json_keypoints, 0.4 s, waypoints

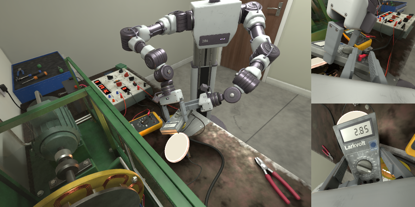R 630 -274 106, 52 20 -83, -42 -79 -45, 87. L 565 -239 131, -16 -92 -35, -94 24 -23, 30. Camera 1199 -296 676, -78 -9 -62, -3 99 -11
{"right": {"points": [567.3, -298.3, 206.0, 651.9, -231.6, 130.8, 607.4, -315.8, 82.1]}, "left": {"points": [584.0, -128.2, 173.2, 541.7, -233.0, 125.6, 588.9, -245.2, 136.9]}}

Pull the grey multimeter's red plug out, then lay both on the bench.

{"right": {"points": [567.1, -297.7, 206.6, 649.7, -234.6, 129.2, 609.1, -311.4, 84.8]}, "left": {"points": [589.3, -134.8, 170.9, 548.8, -240.5, 124.9, 591.5, -251.6, 135.2]}}
